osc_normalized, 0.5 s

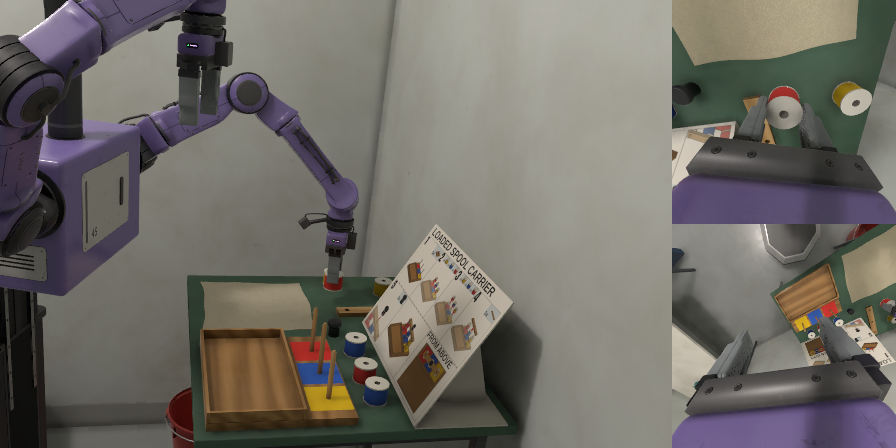R 339 -116 1355, 0 0 -100, 0 100 0, 94. L 539 419 881, 0 0 -100, 0 100 0, 45. Base. Camera 676 -1196 1569, -9 94 -32, 99 13 10

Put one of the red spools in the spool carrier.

[0.000, 0.000, 0.000, 0.000, 0.000, 0.000, -1.00, 0.018, -0.608, 0.384, 0.000, 0.000, 0.000, 0.26, 0.000, 0.000, 0.000]
